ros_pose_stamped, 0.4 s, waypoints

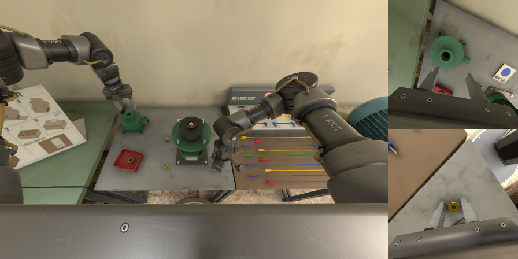R 351 -123 16, 0 0 -100, -87 48 0, 36. L 609 350 178, -1 -1 -100, 15 -99 0, 62. Base. Head 0 55. Camera 122 0 667, 57 0 -82, 0 -100 0
right_pose: {position: {x: 0.3506, y: -0.1230, z: 0.0165}, orientation: {x: -0.508, y: 0.862, z: -0.003, w: 0.000}}
right_gripper: {position: 0.0363}
left_pose: {position: {x: 0.6090, y: 0.3505, z: 0.1785}, orientation: {x: 0.997, y: 0.073, z: -0.003, w: 0.003}}
left_gripper: {position: 0.0622}
base: {forward: 0.0000, left: 0.0000, turn_left: 0.000}
head: {pan: -0.001, tilt: 0.960}

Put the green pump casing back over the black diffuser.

right_pose: {position: {x: 0.3508, y: -0.1231, z: 0.0165}, orientation: {x: -0.508, y: 0.861, z: -0.002, w: 0.000}}
left_pose: {position: {x: 0.6242, y: 0.3810, z: 0.1294}, orientation: {x: 1.000, y: 0.000, z: 0.000, w: 0.002}}
base: {forward: 0.0001, left: 0.0000, turn_left: 0.000}
